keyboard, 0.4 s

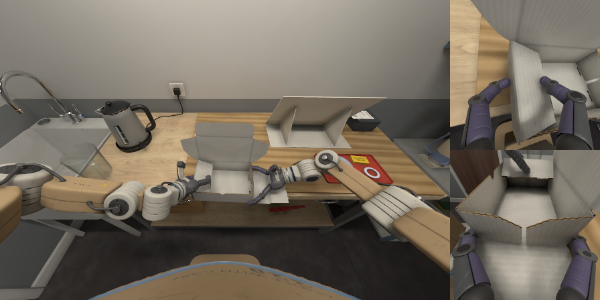R 97 565 314, -90 44 2, 2 0 100, 126, tips 0 -83 140, 0 79 142. L -100 523 319, 30 65 70, 95 -26 -16, 51, tips 0 34 146, 0 -33 146. Base. Head 0 48. Camera 595, 0 75 67, 100 0 0

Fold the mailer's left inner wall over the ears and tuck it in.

R> s1 L> d1 f2 i1 j4 x1
